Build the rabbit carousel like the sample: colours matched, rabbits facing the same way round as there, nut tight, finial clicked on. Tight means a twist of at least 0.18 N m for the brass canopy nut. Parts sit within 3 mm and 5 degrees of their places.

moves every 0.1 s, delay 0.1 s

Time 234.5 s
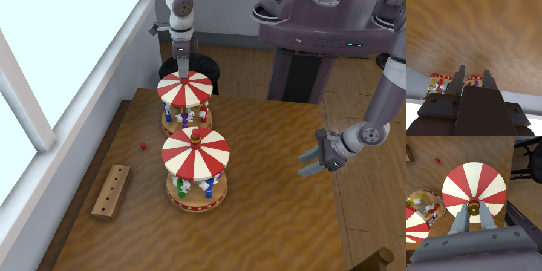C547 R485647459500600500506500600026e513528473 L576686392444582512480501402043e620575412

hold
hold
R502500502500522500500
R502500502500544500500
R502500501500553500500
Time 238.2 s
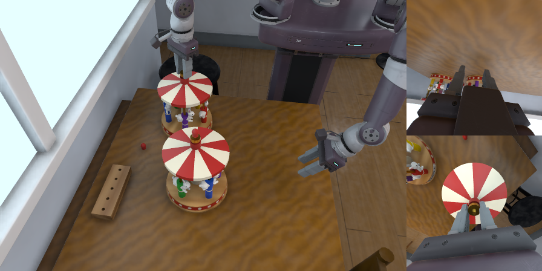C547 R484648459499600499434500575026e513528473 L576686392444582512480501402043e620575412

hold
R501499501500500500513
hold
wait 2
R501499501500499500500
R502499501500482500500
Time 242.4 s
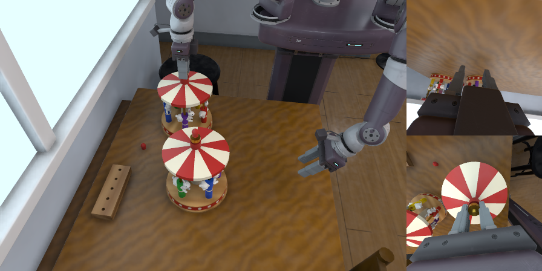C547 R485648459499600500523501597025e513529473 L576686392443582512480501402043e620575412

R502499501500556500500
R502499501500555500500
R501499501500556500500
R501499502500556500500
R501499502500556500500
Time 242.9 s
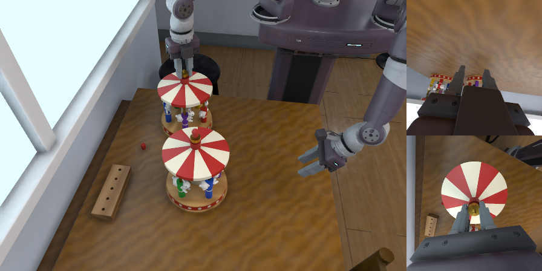C547 R485648459499600500595501531025e513529473 L576686392444582512480501402043e620575412

R501499502500556500500
R502499501500555500500
R502499501500555500500
R502499501500556500500
R502499502500556500500
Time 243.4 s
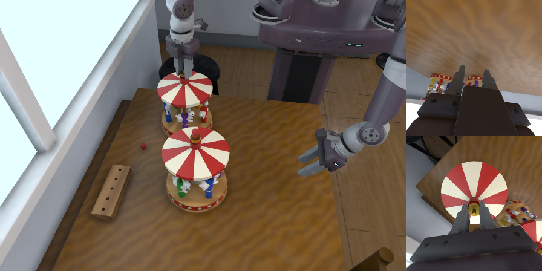C547 R485649459499600500576500436025e513529473 L576686392444582512480501402043e620575412

R501499502500556500500
R501499502500556500500
R501499502500556500500
R502499501500556500500
R502499501500556500500
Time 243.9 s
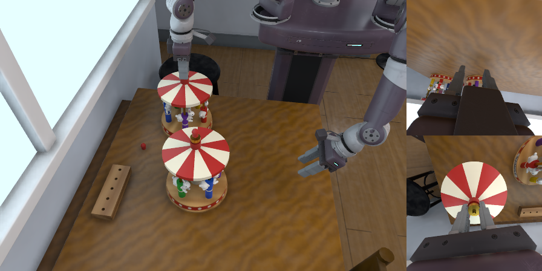C547 R485649459499600500485499401025e513529473 L576686392443582512480501402043e620575412

R502499501500556500500
R502499502500556500500
R501499502500555500500
R501499502500556500500
R501499501500556500500
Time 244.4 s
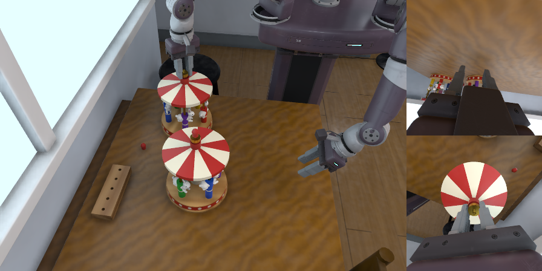C547 R485649459499600500408499460025e513529473 L576686392443582512480501402043e620575412

R502499501500556500500
R502499501500556500500
R502499501500556500500
R501499502500554500500
R501499502500537500500
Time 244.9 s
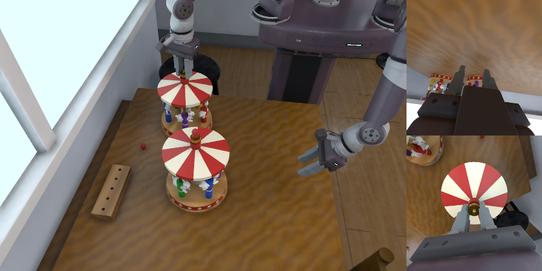C547 R485649459499600500418500558025e513529473 L576686392444582512480501402043e620575412

R501499502500516500500
hold
hold
R501499501500500500500
hold
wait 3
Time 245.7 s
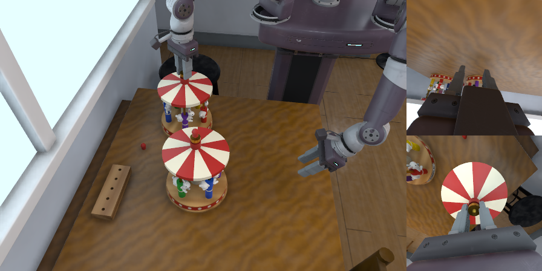C547 R485649459499600500434500575025e513529473 L576686392444582512480501402043e620575412

hold
hold
hold
R501499501500500500514
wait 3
R501499501500497500500
R501499501500479500500
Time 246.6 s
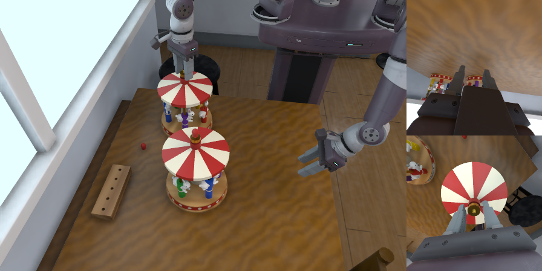C547 R485649459500600500434500575039e513529473 L576686392444582512480501402043e620575412

R502499501500458500500
R502499501499447500500
R501499501499445500500
R501499501500445501500
R501499501500444501500
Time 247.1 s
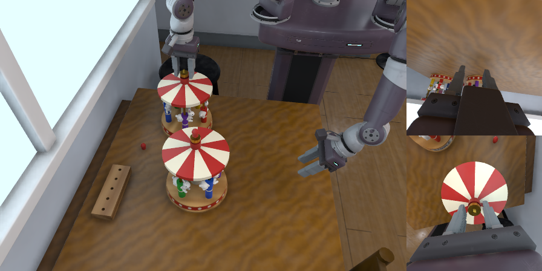C547 R485649459500600499401500515039e513529473 L576686392444582512480501402043e620575412

R501499501500444500500
R501499501500444500500
R501499501500444500500
R501499501500445500500
R501499501500445500500
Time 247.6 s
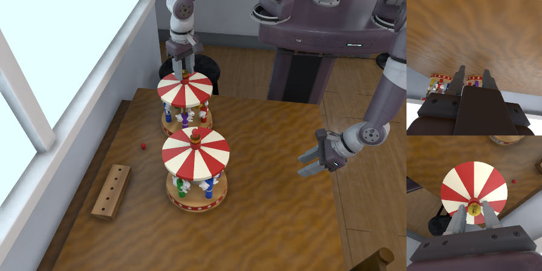C547 R485649459499600499436499423039e513529473 L576686392444582512480501402043e620575412

R502499501500444500500
R502499501500444500500
R501499501500445500500
R501499501500445500500
R501499501500444500500
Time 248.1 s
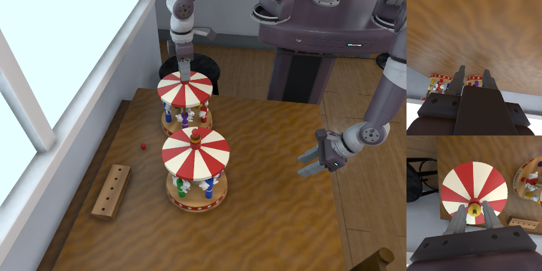C547 R485649460500600499531500405039e513529473 L576686392444582512480501402043e620575412

R501499501500444500500
R501499501500444500500
R501499501500444501500
R501498500500444501500
R501498500500445500500
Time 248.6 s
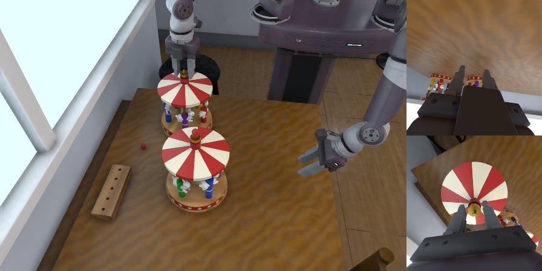C547 R485649460499600500597501477039e513529473 L576686392444582512480501402043e620575412

R501499501500444500500
R501499501500444500500
R501499501500445500500
R501499501500445500500
R501499501499444500500
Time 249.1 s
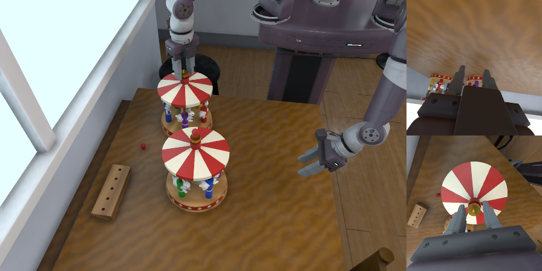C547 R485649459500600500571500570039e513529473 L576686392444582512480501402043e620575412

R501499501499444500500
R501499501500447501461
R502499501500465501500
R502499501500486500500
hold
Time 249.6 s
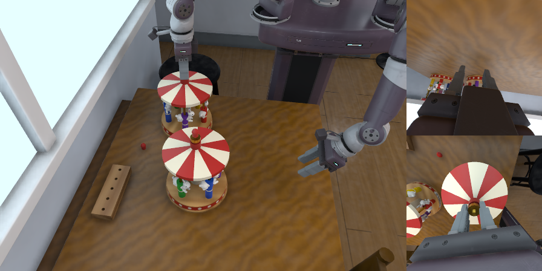C547 R485649459499600500489500599026e513529473 L576686392444582512480501402043e620575412

R501499501500502500500
R501499501500520500500
R501499501500542500500
R501499501500554500500
R501499502500556500500
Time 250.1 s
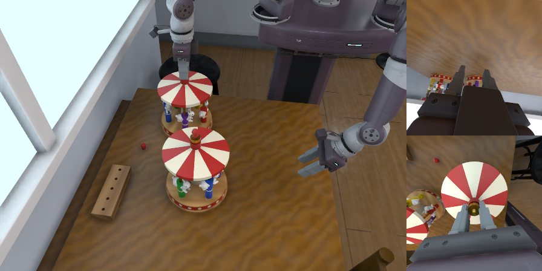C547 R485649459499600500516501599025e513529473 L576686392444582512480501402043e620575412

R501499502500555500500
R501499502500556500500
R501499502500556500500
R501499502500556500500
R501499502500555500500
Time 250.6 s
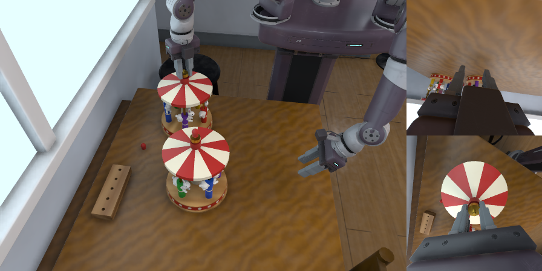C547 R485649459499600500592501538025e513529473 L576686392444582512480501402043e620575412

R501499502500555500500
R501499502500556500500
R502499502500556500500
R502499502500556500500
R502499502500556500500
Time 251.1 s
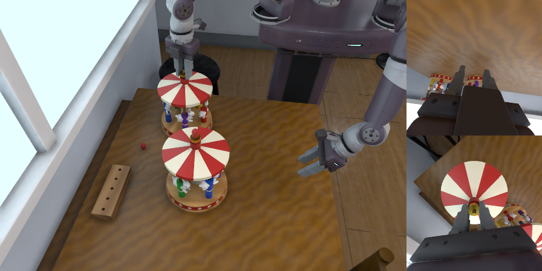C547 R485649459499600500581500442025e513529473 L576686392444582512480501402043e620575412

R502499502500556500500
R502499502500555500500
R502499502500556500500
R502499502500556500500
R502499502500556500500
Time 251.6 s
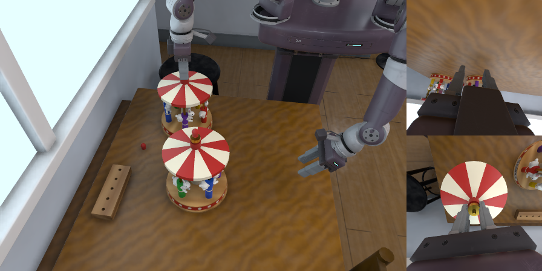C547 R485649459499600500493500400025e513529473 L576686392444582512480501402043e620575412

R502499501500556500500
R502499501500556500500
R502499501500556500500
R502499501500555500500
R502499501500556500500
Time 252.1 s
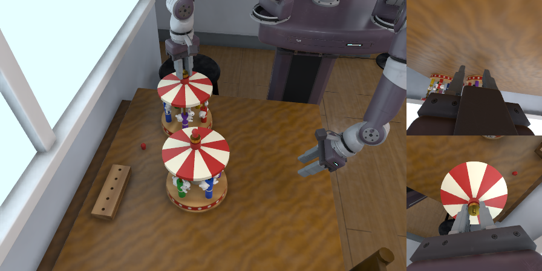C547 R485649459499600500411499454025e513529473 L576686392444582512480501402043e620575412

R502499501500556500500
R501499501500556500500
R501499501500555500500
R501499501500553500500
R501499501500536500500
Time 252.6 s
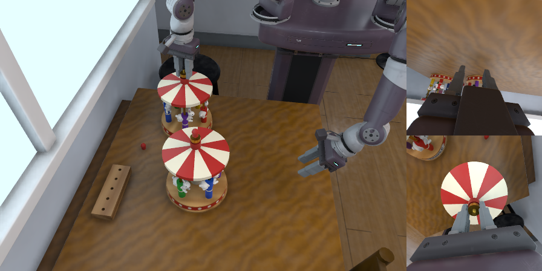C547 R485649459499600500414500551025e513529473 L576686392443582512480501402043e620575412

hold
R501499501500503500500
hold
hold
R501499501500499500514
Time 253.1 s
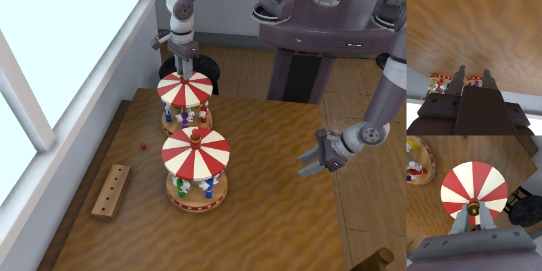C547 R485649459499600500434500576025e513529473 L576686392444582512480501402043e620575412

hold
hold
hold
R501499501499498500500
R501499501499480500500
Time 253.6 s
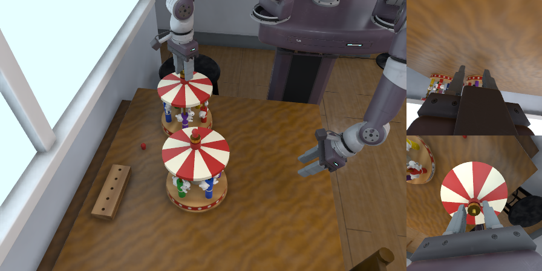C547 R485649459500600500434500575039e513529473 L576686392444582512480501402043e620575412

R501499501500459500500
R501499501500447501500
R501499501500444501500
R501499501500444500500
R501499500500444500500
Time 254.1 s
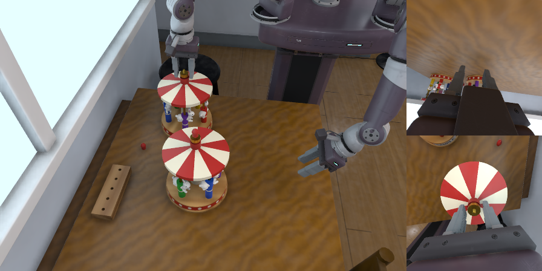C547 R485649460499600499400499504039e513529473 L576686392444582512480501402043e620575412

R501499501500444500500
R501498501500444500500
R501498501500444500500
R501499501500445500500
R502499501500445500500
